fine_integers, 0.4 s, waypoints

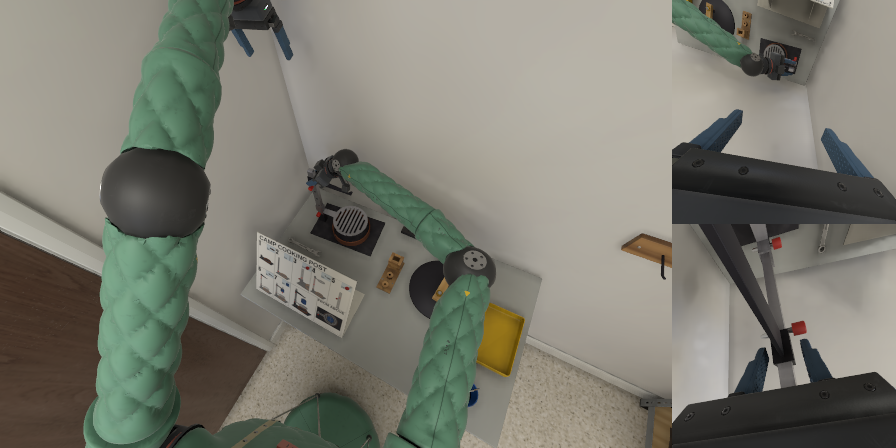R 955 187 319, 13 71 -70, -98 19 1, 45. L 950 212 812, 15 -12 -98, 19 98 -9, 110. Base. Camera 293 -180 1222, 46 22 -86, 25 -96 -11
95515,18728,31871,-15527,18956,6705,4510,95007,21246,81186,2732,29680,-1602,11000,0,0,0

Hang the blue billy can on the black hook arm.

93541,13131,36138,-15023,19020,7463,8510,94963,21277,81220,2734,29678,-1595,11000,3,3,3
